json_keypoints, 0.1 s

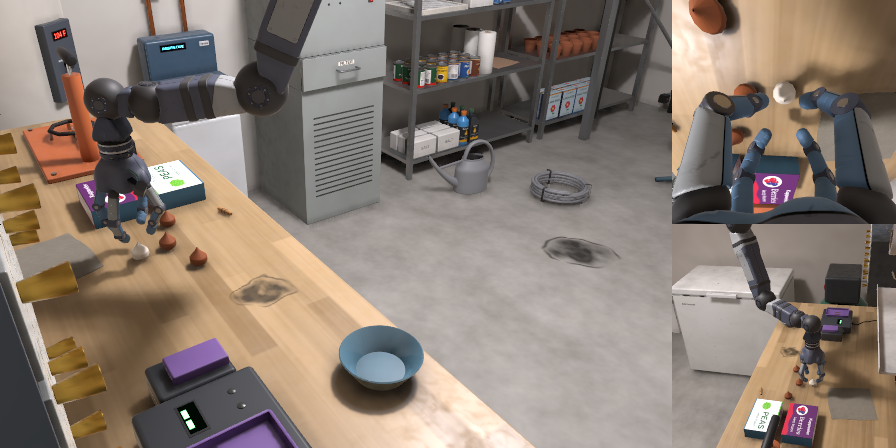R 217 332 66, 0 0 -100, 65 76 0, 53, tips 0 -35 147, 34 0 146, 0 34 146, -34 0 146. Base. Camera -813 525 616, 73 -47 -49, -54 -84 -1
{"arm": {"points": [216.8, 331.7, 186.0, 193.3, 304.2, 65.9, 240.5, 359.8, 66.1], "thumb": [0.0, -34.6, 146.5], "index": [34.4, 0.0, 146.2], "middle": [0.1, 34.4, 146.2], "ring": [-34.4, 0.0, 146.2]}, "base": [0.0, 0.0, 0.000]}

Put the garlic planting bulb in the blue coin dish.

{"arm": {"points": [204.7, 331.1, 183.0, 181.5, 303.1, 62.9, 227.9, 360.0, 63.1], "thumb": [0.0, -34.8, 146.6], "index": [35.1, 0.0, 146.2], "middle": [0.0, 35.1, 146.2], "ring": [-35.1, 0.0, 146.2]}, "base": [-0.1, 0.0, 0.000]}
